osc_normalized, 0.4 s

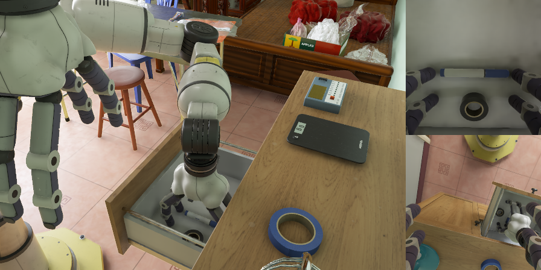R 571 0 1053, 0 0 -100, -37 93 0, 202, tips 30 -117 235, 29 116 235, -29 116 235, -29 -116 235. L 649 282 601, 0 0 -100, 100 8 0, 148, tips 29 87 234, 29 -87 234, -29 -86 234, -29 88 234. Camera 956 -234 1403, -40 68 -61, 86 51 1

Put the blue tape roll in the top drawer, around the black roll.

[0.000, 0.000, 0.000, 0.000, 0.000, 0.000, -1.00, 0.000, 0.000, 0.000, 0.000, 0.000, 0.000, 0.000, 0.000, 0.000, 0.000, 0.000, 0.000, -0.096, 0.004, 0.383, 0.000, 0.000, 0.000, -0.46, 0.000, 0.000, 0.000, 0.000, 0.000, 0.000, 0.000, 0.000, 0.000, 0.000, 0.000, 0.000]
